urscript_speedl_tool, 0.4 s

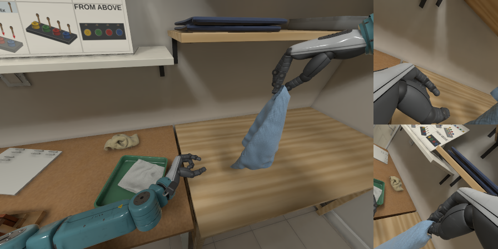R 235 125 307, -18 97 18, -69 -26 68, 0, tips 14 41 124, 22 49 125, 2 47 125. L 49 399 273, 92 28 29, 30 1 -95, 17, tips 15 -24 125, 15 -69 126, 6 -43 74. Base. Head -12 38. Camera 552, 0 62 79, 100 0 0

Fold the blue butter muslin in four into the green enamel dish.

speedl(in_tool([0.006, -0.003, -0.001, 0.00, 0.13, -0.51]), a=5) # right
rq_move(255) # right
set_thumb([0.000, 0.000, 0.000]) # right
set_index([0.000, 0.000, 0.000]) # right
set_middle([0.000, 0.000, 0.000]) # right
speedl(in_tool([0.011, 0.007, 0.001, 0.00, 0.04, 0.01]), a=5) # left
rq_move(210) # left
set_thumb([0.000, 0.000, 0.000]) # left
set_index([0.000, 0.000, 0.000]) # left
set_middle([0.000, 0.000, 0.000]) # left
set_base([0.000, 0.000, 0.000])
set_head([0.00, 0.00])
